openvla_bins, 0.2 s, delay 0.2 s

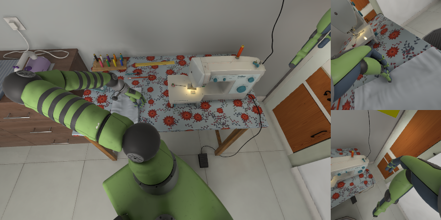R 368 -151 401, 0 53 85, 79 -53 33, 118, tips 15 -28 141, 23 110 144, 6 110 144. L -183 -29 1000, 0 52 85, -100 0 0, 9, tips 15 -29 146, 23 -53 143, 6 -54 143. Camera 860, 0 -53 -85

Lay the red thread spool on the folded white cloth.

128 128 128 128 128 128 255 128 128 128 128 128 128 128 128 128 131 124 121 128 128 128 39 128 128 128 128 128 128 128 128 128
